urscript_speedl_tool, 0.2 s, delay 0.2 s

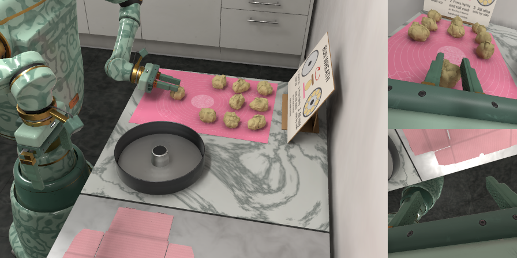R -288 656 678, 0 100 0, -26 0 -97, 110. L -64 908 1325, 96 21 -16, -17 0 -99, 30. Base. Camera 964, 0 64 77, 100 0 0

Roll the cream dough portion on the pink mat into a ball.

speedl(in_tool([0.000, 0.000, 0.000, 0.00, 0.00, 0.00]), a=5) # right
rq_move(0) # right
speedl(in_tool([0.017, -0.120, 0.096, 0.00, 0.00, 0.00]), a=5) # left
rq_move(186) # left
set_base([0.000, 0.000, 0.00])
